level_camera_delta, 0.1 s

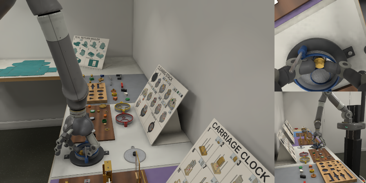R -215 580 744, 0 100 0, -94 0 34, 15, tips 0 -21 158, 30 94 176, 0 17 160, -30 95 176. Base. Camera 613, 1 38 92, 100 -2 0

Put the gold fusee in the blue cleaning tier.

R500501500500500500497t500501500i500500500m500499500r500500500 B500500500
